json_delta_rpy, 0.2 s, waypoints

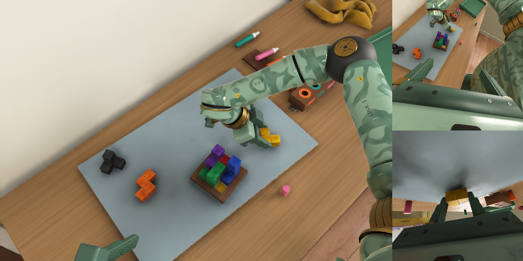R 384 -431 39, -52 -38 -77, 59 -80 0, 48. L 357 20 346, -12 -73 -67, -99 7 11, 110. Base. Camera 266 57 848, 30 -42 -86, -83 -55 -2

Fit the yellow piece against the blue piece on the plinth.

{"right": {"position": {"x": 6.9, "y": 2.2, "z": 23.5}, "grip": 0.42}, "left": {"position": {"x": -0.1, "y": 0.1, "z": 0.1}}, "base": {"forward": -0.1, "left": 0.0, "turn_left": 0.0}}
